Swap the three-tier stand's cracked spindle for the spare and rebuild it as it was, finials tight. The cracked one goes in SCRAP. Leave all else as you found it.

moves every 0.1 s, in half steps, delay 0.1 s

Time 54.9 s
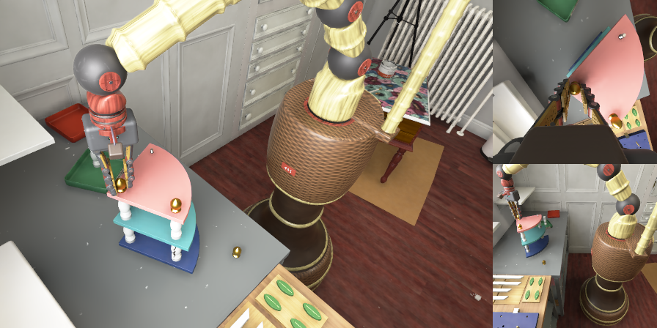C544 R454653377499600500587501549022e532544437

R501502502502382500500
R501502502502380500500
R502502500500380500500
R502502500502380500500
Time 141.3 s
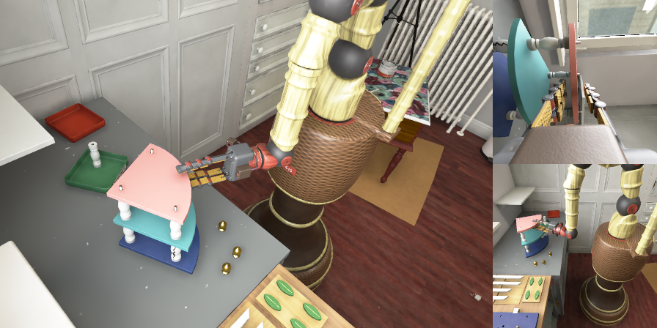C544 R488660394410500456500400500035e559557436

hold
hold
hold
hold
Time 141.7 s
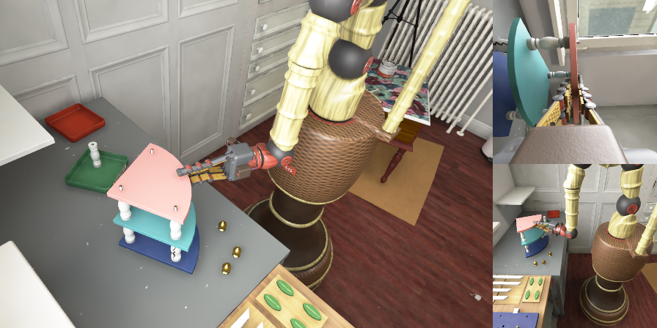C544 R488660394410500456500400500013e559557436

hold
hold
hold
hold
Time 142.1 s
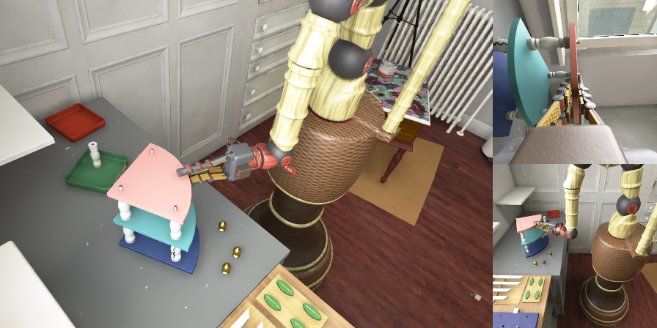C544 R488660394410500456500400500012e559557436

hold
R501486502
R501474502
R500454502
R499440504
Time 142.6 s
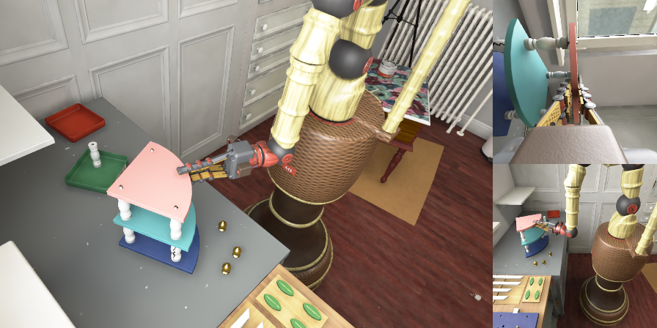C544 R488658394410500456500400500012e560555437

R502438511
R504448519
R507466541500496502500
R511478566500492502500
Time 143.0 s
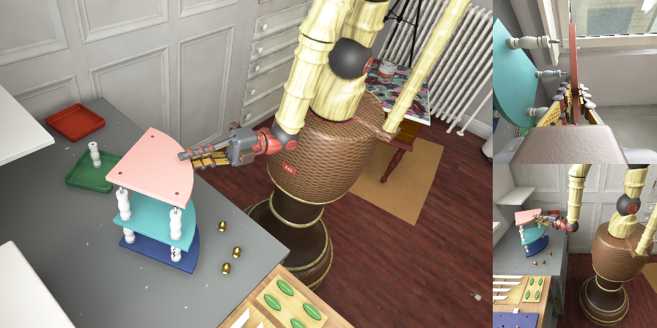C544 R489647396411500455500400500012e564545443

R515486594500490502500
R517486609500490502500
R516488615500490502500
R514490612500488502500
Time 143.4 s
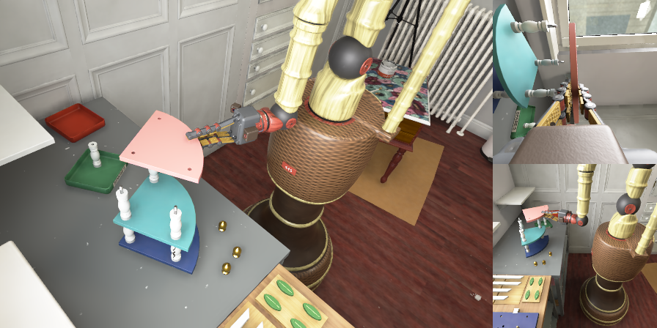C544 R492644414414500448500400500012e562541456

R510492603500488502500
R506492594500490502500
R501496589500490502500
R497504588500490502500
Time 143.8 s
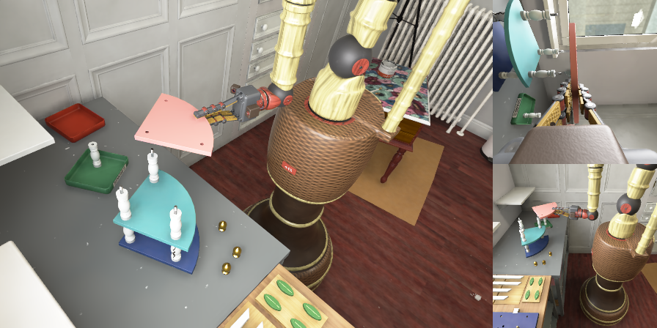C544 R494643433419500441500400500012e557539474

R494516585500490502500
R491540580500490500500
R487566571500490500500
R486590556500490500500e426592577
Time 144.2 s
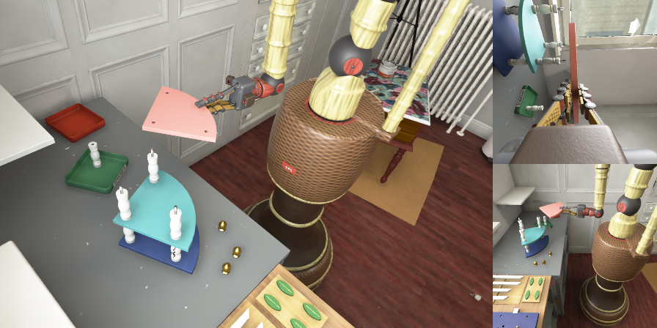C544 R493648450424500435500400500012e551543493

R485602544500492500500
R485606536500494500500
R484604531502494500500
R487606528502494500500
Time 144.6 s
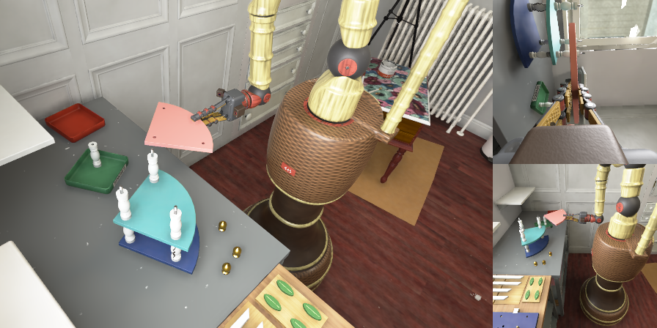C544 R489669458428498430501400501012e537563507

R487606528502496499500
R487608530500496498500
R487604528500496498500
R487598528502496500500
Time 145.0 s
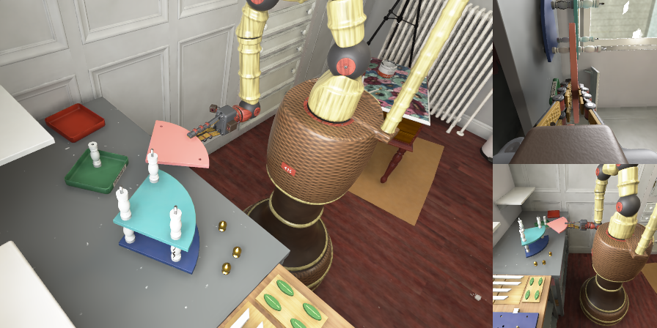C544 R486692464432499427501400501012e529585516

R489586522502496500500
R492572517
R498554510
R501534504
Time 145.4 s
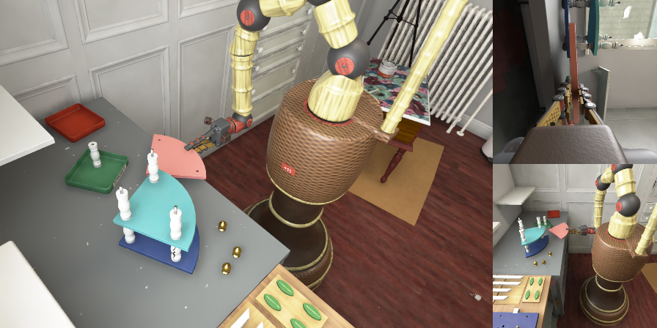C544 R484709468434499425501400501012e526604522

R502518500
R502506500
R502498500500498500500
R502496500
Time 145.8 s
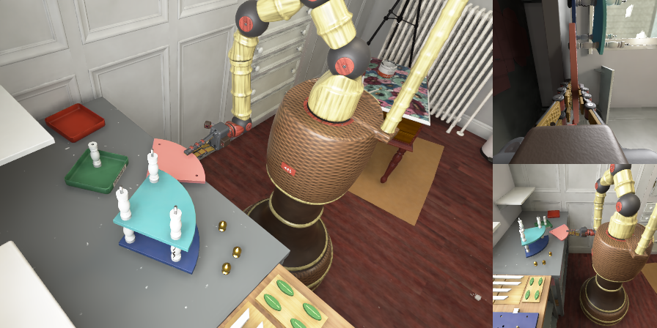C544 R484713468433499425500400501012e526609522

hold
hold
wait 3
R504496499
R505496497
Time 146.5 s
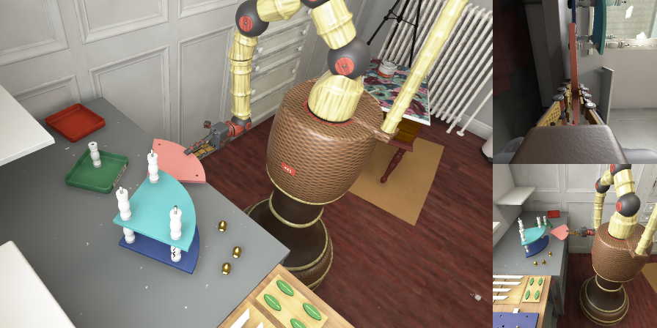C544 R484713468434499425500400500012e526609523

hold
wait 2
R502500500
R502506499498502500500
R503514497496502499500
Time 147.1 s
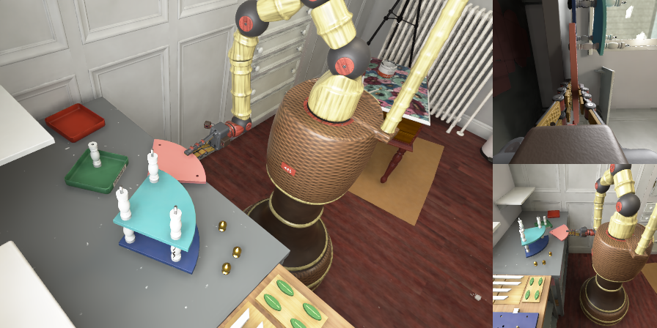C544 R484713468434499425500400500012e526609522

R503518497
R502516499498500501500
R502508500
R502502500
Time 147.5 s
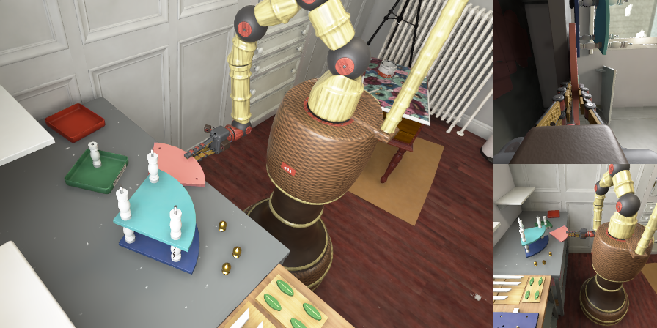C544 R484717467434498425500400502012e525614522

hold
hold
R502498500500500500532
hold
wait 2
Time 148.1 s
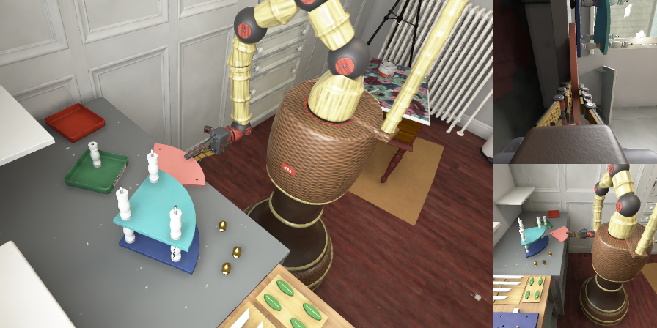C544 R484718467434498425500400503012e525614522

hold
hold
hold
hold
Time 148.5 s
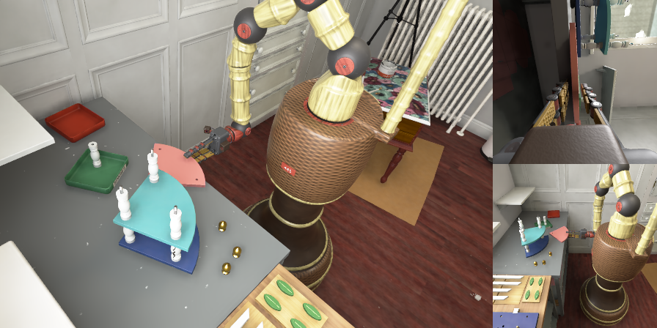C544 R484718467434498425500400503033e525615522

hold
hold
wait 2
R508496508
R519496517
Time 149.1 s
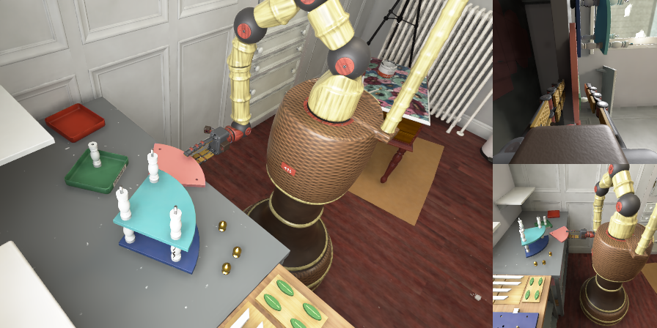C544 R484718468434498425500400503044e525615522

R533498535
R543496545
R543488545
R535474535
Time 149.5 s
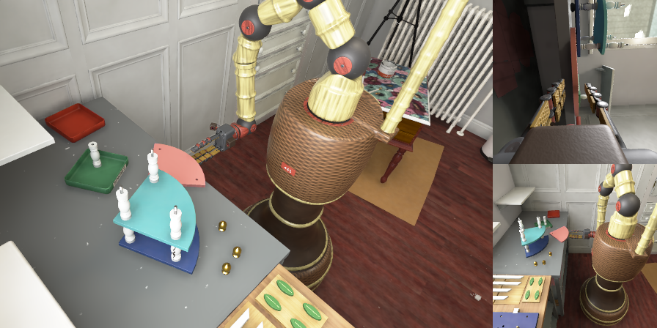C544 R491718475433498425500400503044e529615529

R520448521
R508424508
R502400500
R502388499
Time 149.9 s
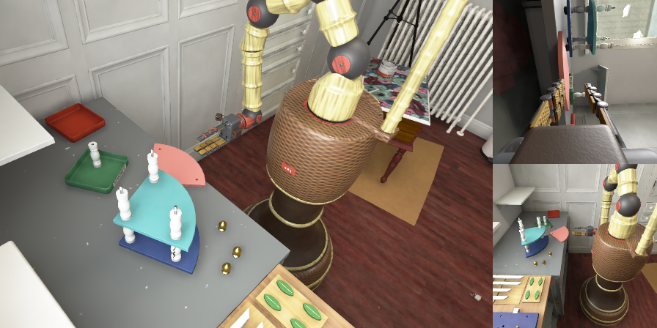C544 R494707478433499426499400502044e534606535

R500380498500500500500
R499380496502502499500
R494382484506508493500
R486388472511516488500
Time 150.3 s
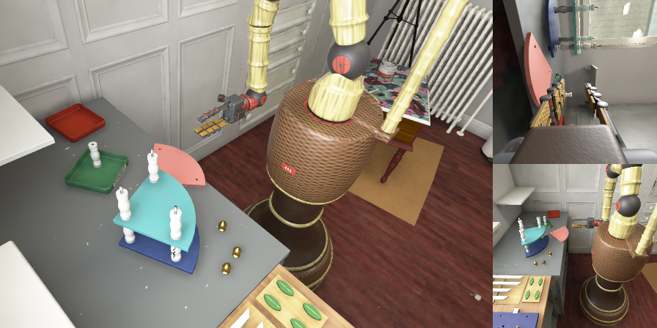C544 R494687478432501426498400501044e539582531

R483408461514526483500
R480428456517536481500
R482450457515540479500
R485464461513538479500
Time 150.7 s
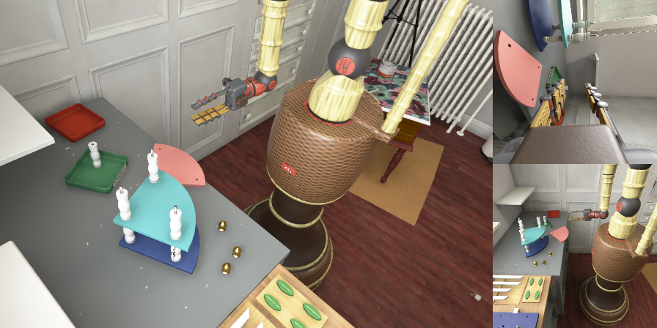C544 R489668470420519443484402491044e547554512

R486472466509536478500
R484474465509534478500
R478474454511528470500
R475474441513522464500
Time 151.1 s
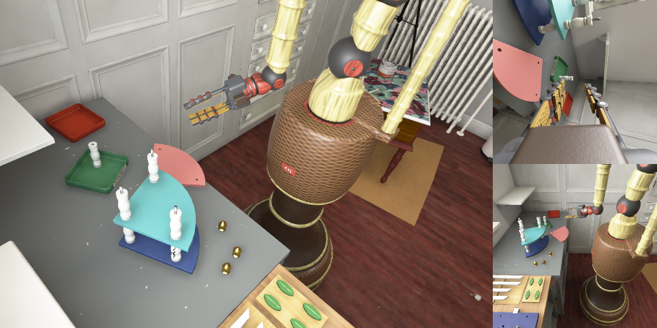C544 R486663463414536465466407488044e559537490

R472470428515510456500
R470468419518496451500
R467464416521486447500
R467464414521484445500
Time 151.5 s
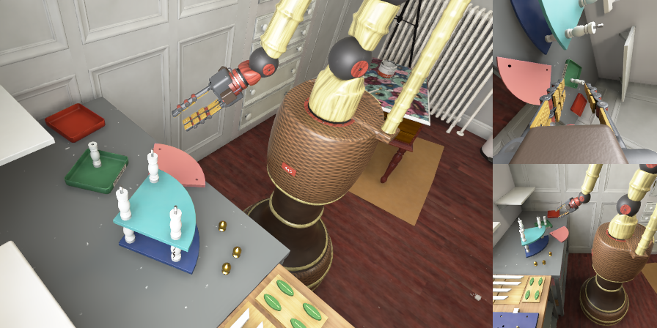C544 R480658448428564475439423480044e573521480

R474470430517486455500
R482478457511492472500
R490488481508496485500
R495488488504496491500
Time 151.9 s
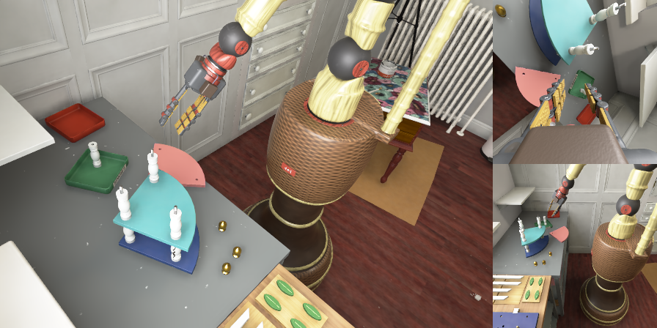C544 R475654435449584479423445467044e573516477

R495490485504496491500
R494494480503496488500
R495494478503496488500
R494492482502496490500
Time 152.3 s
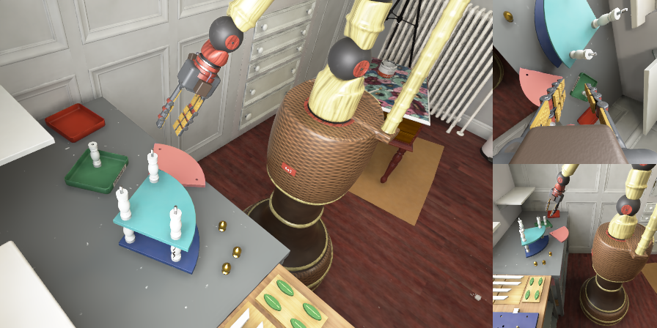C544 R474652432456588480420452464044e570515476

R495490485504496491500
R495488485505498489500
R488484466511494478500
R476474439517492465500
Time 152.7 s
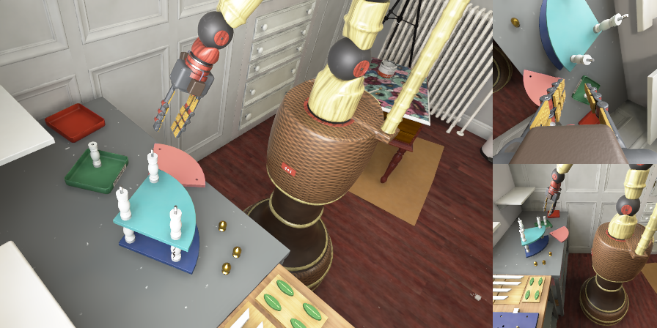C544 R472651428464591482417460461044e568515474

R469468425522490458500
R472472428522490458500
R481478444518492467500
R489486460512494476500
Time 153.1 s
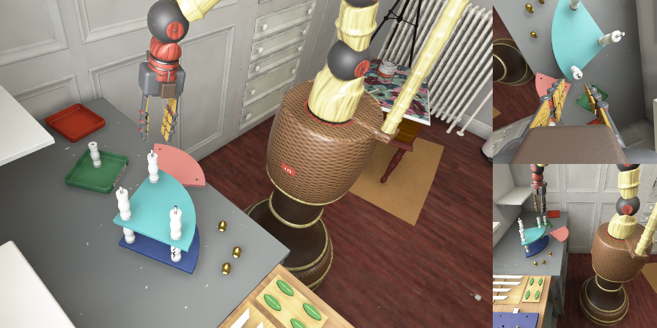C544 R466646414491599495413490451044e553521463

R497496479508496485500
R500506490
R500508498500500498500
hold
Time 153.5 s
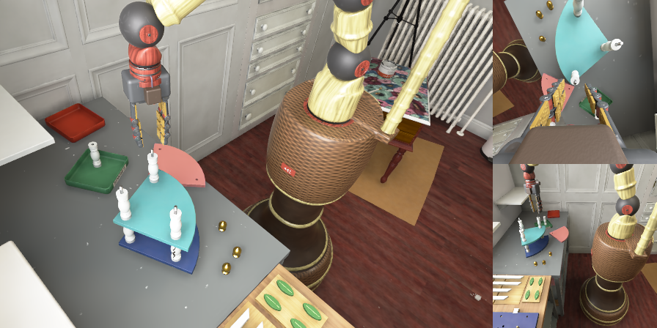C544 R465647410500600500414500449044e545526457

R500500500
hold
hold
hold
